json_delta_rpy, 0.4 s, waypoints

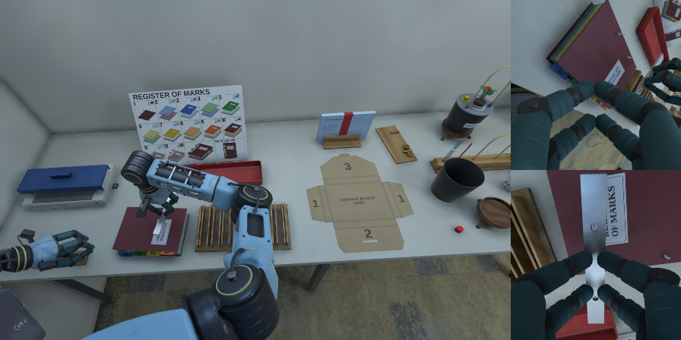R 503 -152 129, 0 0 -100, 64 77 0, 3, tips 18 -10 129, 19 9 129, -19 9 129, -19 -10 130. L 478 78 169, 18 -66 -73, 20 -70 69, 0, tips 19 5 130, 19 -8 131, -19 -7 131, -19 7 130. Base. Camera -18 -224 909, 52 -26 -81, -49 -87 -3

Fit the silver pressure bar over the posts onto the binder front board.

{"right": {"position": {"x": 4.9, "y": 8.5, "z": 5.4}, "rotation": {"roll": -0.1, "pitch": 0.2, "yaw": -19.9}, "grip": 0.00, "thumb": {"thumb_x": 0.0, "thumb_y": 5.4, "thumb_z": -2.2}, "index": {"index_x": 0.0, "index_y": -9.5, "index_z": -4.5}, "middle": {"middle_x": 0.0, "middle_y": -10.4, "middle_z": -4.6}, "ring": {"ring_x": 0.0, "ring_y": 11.4, "ring_z": -4.8}}, "left": {"position": {"x": 0.2, "y": 0.1, "z": -0.1}, "thumb": {"thumb_x": 0.0, "thumb_y": -1.5, "thumb_z": -0.6}, "index": {"index_x": 0.0, "index_y": 4.0, "index_z": -2.0}, "middle": {"middle_x": 0.0, "middle_y": 2.8, "middle_z": -1.8}, "ring": {"ring_x": 0.0, "ring_y": -3.4, "ring_z": -1.6}}, "base": {"forward": 0.0, "left": 0.1, "turn_left": 0.0}}
